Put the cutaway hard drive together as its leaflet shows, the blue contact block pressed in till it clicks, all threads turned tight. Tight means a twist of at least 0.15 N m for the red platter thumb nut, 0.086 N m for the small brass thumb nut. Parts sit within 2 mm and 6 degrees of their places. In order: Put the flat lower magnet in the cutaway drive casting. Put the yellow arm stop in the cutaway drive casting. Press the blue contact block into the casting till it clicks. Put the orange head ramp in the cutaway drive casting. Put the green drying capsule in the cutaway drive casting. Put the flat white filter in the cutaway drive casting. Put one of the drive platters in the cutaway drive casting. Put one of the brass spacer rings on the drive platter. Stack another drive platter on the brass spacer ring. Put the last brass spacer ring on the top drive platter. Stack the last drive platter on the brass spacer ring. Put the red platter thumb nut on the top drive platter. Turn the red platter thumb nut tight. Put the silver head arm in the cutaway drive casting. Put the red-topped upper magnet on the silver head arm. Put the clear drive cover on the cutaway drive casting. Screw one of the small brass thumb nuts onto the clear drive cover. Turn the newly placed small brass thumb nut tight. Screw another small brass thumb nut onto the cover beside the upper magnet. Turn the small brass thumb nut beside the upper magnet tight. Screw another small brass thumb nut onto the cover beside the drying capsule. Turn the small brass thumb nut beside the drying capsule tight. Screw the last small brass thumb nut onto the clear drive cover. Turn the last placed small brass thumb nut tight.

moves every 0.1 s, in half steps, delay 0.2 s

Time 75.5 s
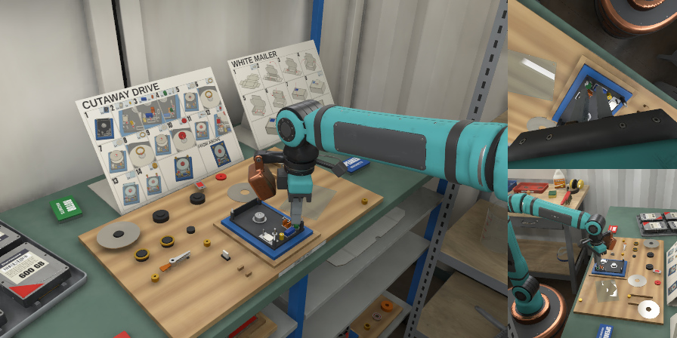C530 R521641440500600500507500400015

R393492448500436502500
R392496448499436502500
R393502449499436502500
R408514456499444502500
R430532465499456502500
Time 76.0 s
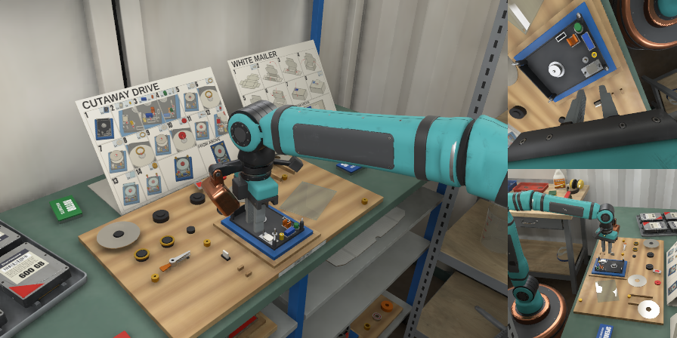C530 R497640429500600501554500416026

R459540478499474502500
R482538490499488502500
R496524496
hold
R501502499500500500500
